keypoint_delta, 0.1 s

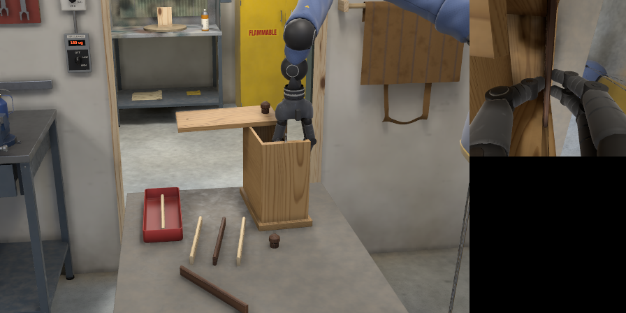R 172 614 1707, 2 100 3, 98 -3 18, 5, tips 0 -14 176, 15 13 178, -15 13 178. Base. Camera 797, 0 34 94, 100 1 0

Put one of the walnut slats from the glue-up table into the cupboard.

R501525500503499501494500500t500514494i500488495m500490495 B500500500
